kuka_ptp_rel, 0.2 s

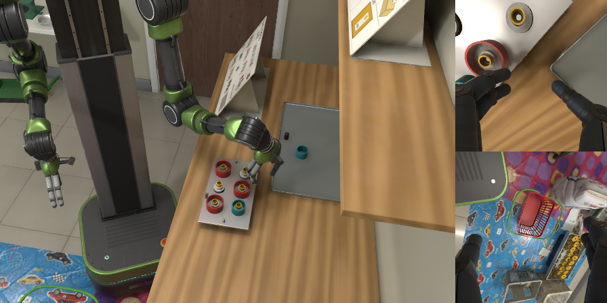R joints 0 -46 126 0 -100 0, 173 -220 785, 34 0 -94, 94 0 34, 126, tips 0 -75 146, 12 74 147, -12 74 147. L joints 25 4 112 -39 -100 -119, 414 456 922, 0 -1 -100, -16 99 -1, 52, tips 0 35 145, 12 -34 146, -12 -34 147. Torso joints 658. Base. Camera 1272 18 2012, -66 23 -72, 31 95 3

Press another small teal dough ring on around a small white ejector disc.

L: PTP_REL {A1 6.97, A2 -0.45, A3 0.47, A4 2.93, A5 4.68, A6 -5.96}
L: GRIP(52.9)
